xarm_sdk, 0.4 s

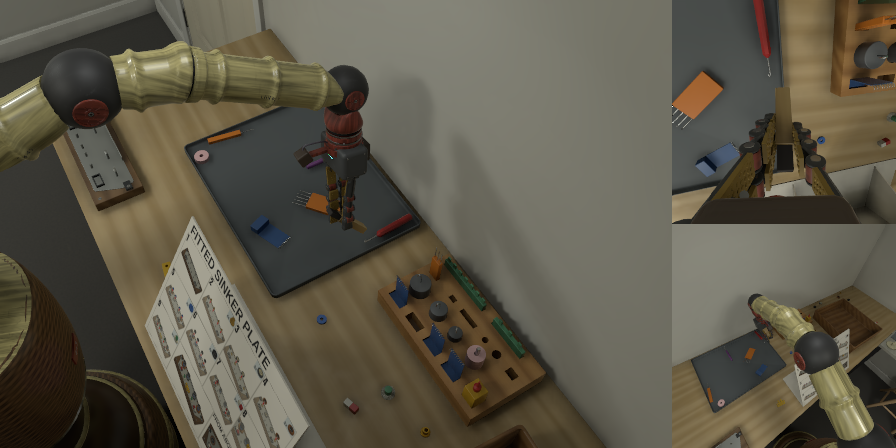R 775 65 135, -6 -22 -97, 27 -94 20, 19. Base. Camera 599 -696 1196, 12 57 -81, 98 -22 -1
arm.set_servo_cartesian([775.1, 65.2, 134.7, 168.4, 6.6, 14.7])
arm.set_gripper_position(122)
base.move(0.0, 0.0, 0.0)

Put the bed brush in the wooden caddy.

arm.set_servo_cartesian([819.9, -3.9, 155.1, 182.4, -1.4, -26.5])
arm.set_gripper_position(60)
